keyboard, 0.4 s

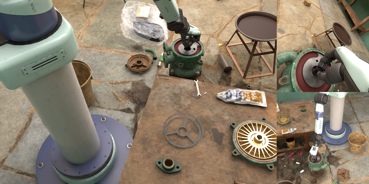R 191 862 1012, 2 100 -1, 75 -1 66, 12, tips 15 34 125, 24 60 125, 6 61 126, -10 40 66, -21 39 59. Camera 1187, -5 77 64, 100 6 0

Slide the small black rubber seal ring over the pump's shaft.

> d2 r4 w1 k2 j4 z22 thumb 0 -6 -1 index 0 6 1 middle 0 10 -1
